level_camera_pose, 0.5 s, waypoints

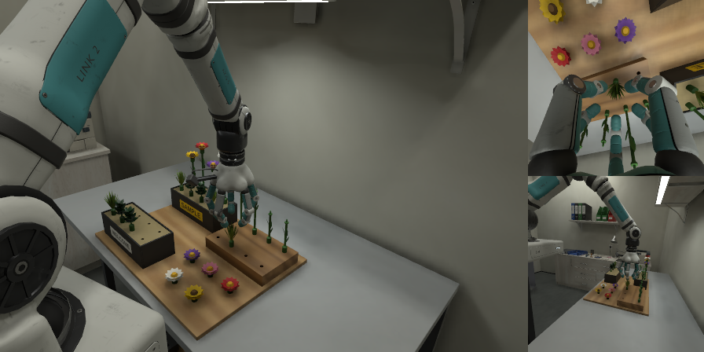R -64 453 751, 0 100 0, 46 0 89, 53, tips 0 -34 146, 33 -11 146, 20 28 146, -20 28 146, -33 -10 146. Camera 589, 2 41 91, 100 -4 0
R484613438500600500546500589053t500500500i500500500m500500500r500500500l500500500

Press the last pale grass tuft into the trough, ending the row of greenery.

R484631438500600500546500589038t500509500i493503500m496495500r505493500l508502500
